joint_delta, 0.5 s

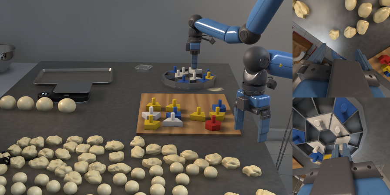R joints 76 22 77 0 -99 -43, 200 -689 72, 0 0 -100, -54 -84 0, 14. L joints -4 27 79 0 -105 4, 591 178 122, 0 0 -100, 0 -100 0, 94. Torso joints 721. Base. Camera 1429 1078 644, -45 -83 -33, -88 47 0

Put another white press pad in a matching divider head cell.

R500499478500523501493 B500500500
